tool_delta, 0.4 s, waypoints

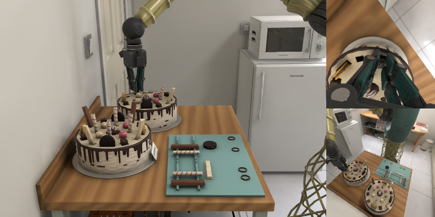R -118 393 1312, 0 100 0, 86 0 51, 15. Base. Camera 512, -1 35 94, 100 2 0

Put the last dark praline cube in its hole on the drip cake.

R500500511500501500497 B500500500
